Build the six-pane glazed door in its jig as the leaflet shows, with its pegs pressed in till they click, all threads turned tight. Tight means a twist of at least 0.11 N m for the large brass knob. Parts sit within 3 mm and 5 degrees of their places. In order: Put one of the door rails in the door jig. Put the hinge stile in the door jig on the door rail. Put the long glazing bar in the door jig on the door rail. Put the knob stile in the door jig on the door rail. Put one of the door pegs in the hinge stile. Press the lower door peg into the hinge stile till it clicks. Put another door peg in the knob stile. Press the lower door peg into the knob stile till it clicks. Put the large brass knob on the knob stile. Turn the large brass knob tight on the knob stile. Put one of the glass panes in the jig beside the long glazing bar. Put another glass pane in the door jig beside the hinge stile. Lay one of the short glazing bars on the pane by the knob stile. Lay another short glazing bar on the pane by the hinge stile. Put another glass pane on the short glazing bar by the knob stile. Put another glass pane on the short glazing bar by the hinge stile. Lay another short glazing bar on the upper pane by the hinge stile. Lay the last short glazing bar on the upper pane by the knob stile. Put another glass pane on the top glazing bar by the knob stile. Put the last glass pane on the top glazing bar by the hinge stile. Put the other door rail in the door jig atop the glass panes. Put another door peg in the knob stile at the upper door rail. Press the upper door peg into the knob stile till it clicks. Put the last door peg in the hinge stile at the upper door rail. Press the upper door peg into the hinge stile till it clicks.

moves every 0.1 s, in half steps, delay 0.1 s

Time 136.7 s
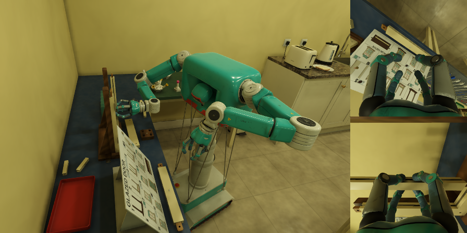C533 R431654491405500469521571433024t500482622i520500622m500519622r481500622e459646575 L532650410467594497594533508041t500527623i527500623m500472623r472500623e617600388

R496500499i466502474m502467476r532502477
Ri466502474m502467476r532502477
Ri466502474m502467476r532502477
Ri466502474m502467476r532502477
Ri466502474m502467476r532502477
Ri466502474m502467476r532502477
Ri466502474m502467476r532502477
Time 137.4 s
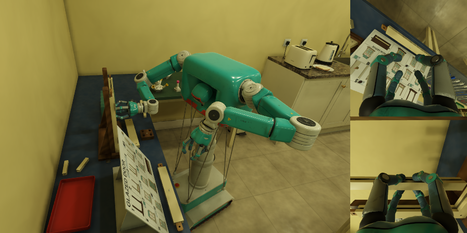C533 R430655490405500469522571433024t500482622i520500622m500519622r481500622e459646575 L532650410467594497594533508041t500527623i527500623m500472623r472500623e617600388

Ri466502474m502467476r532502477
R499506502i466502474m502467476r532502477
R498514503501500503500i466502474m502467476r532502477
R499518502i466502474m502467476r532502477
R502518501499500502500t500520489i466502474m502467476r532502477
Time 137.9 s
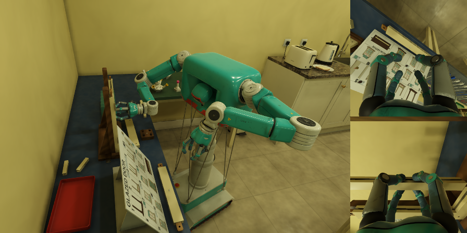C533 R429657491405499469521571433024t500482622i520500622m500519622r481500622e460647576 L532650410467594497594533508041t500527623i527500623m500472623r472500623e617600388

R502516501i466502474m502467476r532502478
R502514501i466502474m502467476r532502478
Ri466502474m502467477r532502478
Ri466502474m502467477r532502478
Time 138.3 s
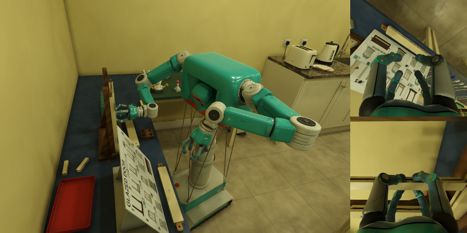C533 R429661491405498469521571433024t500482622i520500622m500519622r481500622e461649576 L532650410467594497594533508041t500527623i527500623m500472623r472500623e617600388

Ri466502474m502467477r532502478
Ri466502474m502467476r532502478
R502498501i466502474m502467476r532502478
R502502501i466502474m502467476r532502478
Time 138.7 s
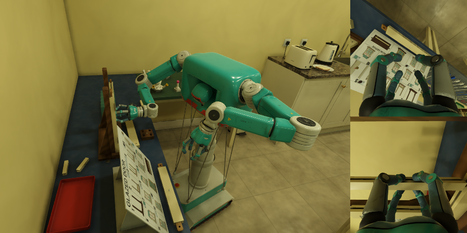C533 R429661491405498469521571433024t500482622i520500622m500519622r481500622e461649576 L532650410467594497594533508041t500527623i527500623m500472623r472500623e617600388

R502508501i466502474m502467476r532502478
R502512501i466502474m502467476r532502478
R502510501i466502473m502467476r532502478
R502504501i466502473m502467476r532502478
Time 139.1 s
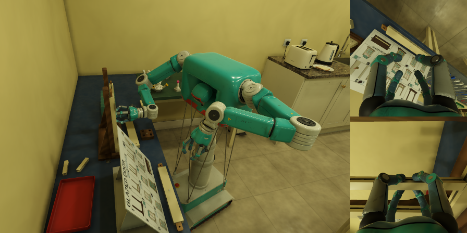C533 R429663491405498469520571432024t500482622i520500622m500519622r481500622e462650576 L532650410467594497594533508041t500527623i527500623m500472623r472500623e617600388

Ri466502474m502467476r532502478
Ri466502474m502467476r532502478
Ri466502474m502467476r532502478
Rt500515492i472502482m502473484r526502485
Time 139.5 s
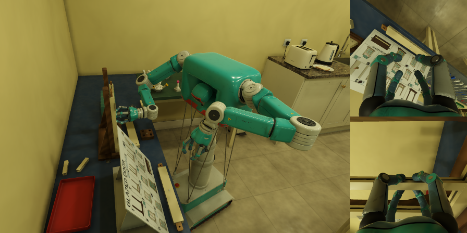C533 R429663491405498469520571432024t500482622i520500622m500519622r481500622e462650576 L532650410467594497594533508041t500527623i527500623m500472623r472500623e617600388

Rt500505498i490501495m501490496r509501496
Rt500499500i501500500m500501500r499500500
Rt500498500i502500500m500502500r498500500
Rt500497500i504500500m500503500r497500500
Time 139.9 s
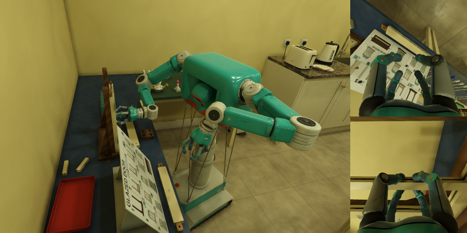C533 R429663491405498469520571432027t500480622i521500622m500520623r479500623e462650575 L532650410467594497594533508041t500527623i527500623m500472623r472500623e617600388

Rt500497500i504500500m500504500r497500500
Rt500494500i507500500m500507500r493500500
Rt500493500m500507500
Rt500495501i504500501m500505501
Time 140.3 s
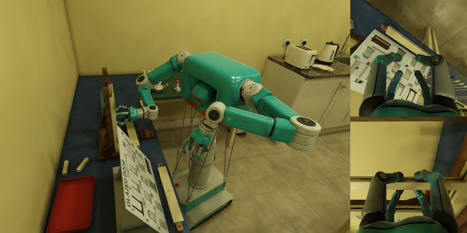C533 R429664491405498469521571433040t500473622i527500622m500527623r473500623e462651576 L532650410467594497594533508041t500527623i527500623m500472623r472500623e617600388

Rt500498501
R503498502
R516496506m500499500
R529496510
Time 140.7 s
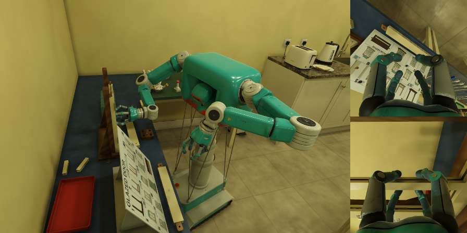C533 R430664491405498469521571433045t500471623i529500623m500529624r471500623e462651576 L532650410467594497594533508041t500527623i527500623m500472623r472500623e617600388

R543494515
R550494515e506510499
R544496513e504508498
R534496511
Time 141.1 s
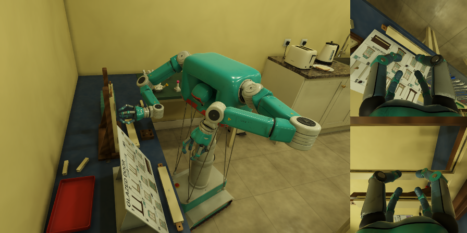C533 R439663494405499469521571433044t500471623i529500623m500529623r471500623e463652576 L532650410467594497594533508041t500527623i527500623m500472623r472500623e617600388

R520496506
R509496504
hold
hold
